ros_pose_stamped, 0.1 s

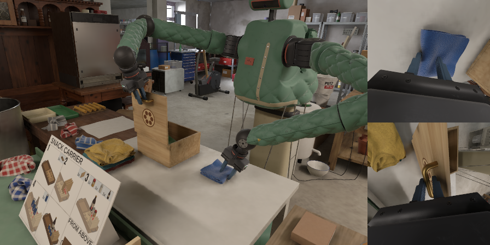R 785 -145 324, -38 -6 -92, -92 -12 38, 18. L 559 187 22, 5 -38 -92, 11 -92 38, 37. Camera 1325 798 616, -60 -72 -35, -77 63 2
right_pose: {position: {x: 0.7849, y: -0.1445, z: 0.3239}, orientation: {x: 0.739, y: -0.645, z: -0.125, w: 0.148}}
right_gripper: {position: 0.0178}
left_pose: {position: {x: 0.5588, y: 0.1870, z: 0.0223}, orientation: {x: 0.979, y: 0.058, z: 0.016, w: 0.196}}
left_gripper: {position: 0.0375}

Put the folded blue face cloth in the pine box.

right_pose: {position: {x: 0.7850, y: -0.1445, z: 0.3240}, orientation: {x: 0.739, y: -0.645, z: -0.126, w: 0.147}}
left_pose: {position: {x: 0.5588, y: 0.1865, z: 0.0218}, orientation: {x: 0.978, y: 0.058, z: 0.015, w: 0.202}}
left_gripper: {position: 0.0345}
